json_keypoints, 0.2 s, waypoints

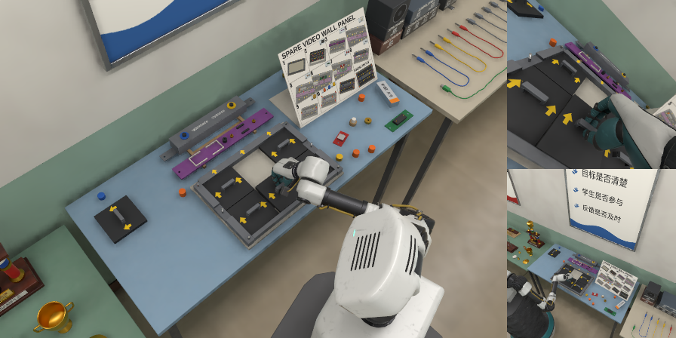R 415 -416 66, 2 -4 -100, 97 -22 3, 7, tips 16 36 125, 24 59 125, 6 58 125, -10 43 56, -22 41 51. Base. Camera 22 325 1367, 32 -47 -82, -83 -56 -1
{"arm": {"points": [411.7, -411.4, 185.5, 401.4, -412.8, 65.1, 427.9, -418.8, 66.0], "thumb": [15.7, 36.5, 124.5], "index": [23.5, 58.9, 125.0], "middle": [6.4, 58.4, 125.5], "ring": [-9.9, 42.7, 55.7], "little": [-21.7, 41.3, 50.8]}, "base": [0.0, 0.0, 0.000]}

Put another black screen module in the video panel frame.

{"arm": {"points": [412.0, -411.5, 177.4, 405.0, -413.6, 57.2, 424.5, -418.1, 57.8], "thumb": [16.7, 50.4, 120.3], "index": [22.2, 51.1, 122.2], "middle": [5.9, 50.8, 122.2], "ring": [-10.0, 43.0, 55.6], "little": [-20.9, 40.5, 51.3]}, "base": [-0.1, 0.2, 0.000]}
